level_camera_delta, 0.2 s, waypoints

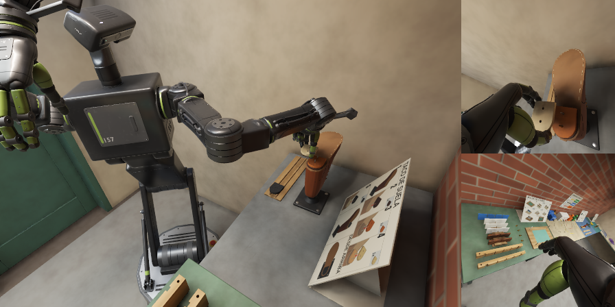R -336 174 376, 0 100 0, 10 0 -100, 96, tips 15 -12 123, 21 106 124, 4 106 125, -13 107 122, -28 104 102. L 226 521 723, 0 100 -1, 7 -1 -100, 57, tips 16 -10 124, 24 -85 125, 6 -78 125, -10 -43 56, -22 -41 51. Base. Camera 781, -6 58 81, 100 10 0

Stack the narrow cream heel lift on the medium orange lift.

R501500500 L526518486501500500485t501482498i498512499m500506498r500500500l501502501 B500500500
